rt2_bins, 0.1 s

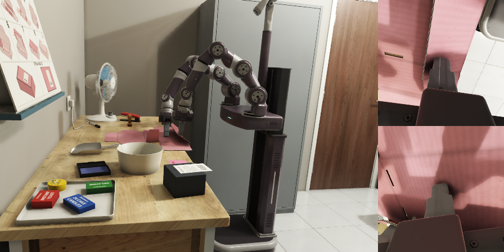R 502 3 876, 5 47 -88, -1 -88 -47, 0. L 437 92 908, 9 -2 -100, -100 -1 -9, 0. Base. Camera 756 1655 1281, -22 -95 -20, -97 22 6

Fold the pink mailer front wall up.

0 128 128 128 128 128 128 254 129 128 126 128 128 128 255 128 128 128
